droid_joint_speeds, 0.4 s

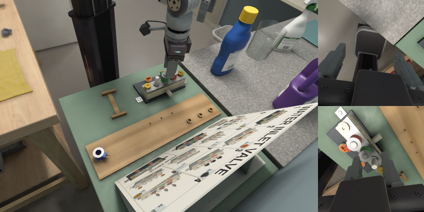R joints 12 30 33 96 1 21 -48, 420 -265 122, 0 1 -100, 57 -82 0, 39. L joints -22 22 30 97 0 31 22, 410 50 186, 0 0 -100, 0 -100 0, 94. Torso joints 845. Base. Camera 580 -714 536, -22 57 -79, 87 49 11

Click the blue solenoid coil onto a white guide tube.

[0.61, 0.18, -0.09, -0.22, -0.02, 0.15, 1.01, 0.58, 0.00, 0.00, 0.00, 0.00, 0.00, 0.00, 0.00, 0.00, 0.000, 0.000, 0.000, 0.000]
